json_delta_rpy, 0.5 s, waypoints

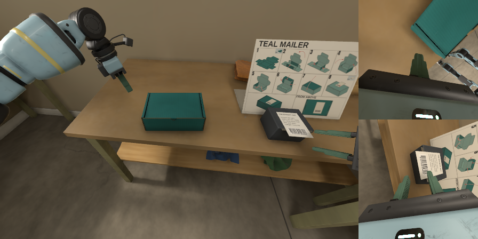R 451 -434 91, 68 36 -64, 70 -6 71, 43. L 654 194 142, 1 -26 -97, -86 -49 13, 0. Base. Head 0 48. Camera 225 0 438, 67 0 -74, 0 -100 0

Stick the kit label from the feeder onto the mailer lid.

{"right": {"position": {"x": 36.1, "y": 18.7, "z": -3.3}, "rotation": {"roll": -0.1, "pitch": 0.1, "yaw": 0.0}}, "left": {"position": {"x": 0.5, "y": 0.1, "z": -0.5}}, "base": {"forward": 0.0, "left": -0.1, "turn_left": 0.0}}
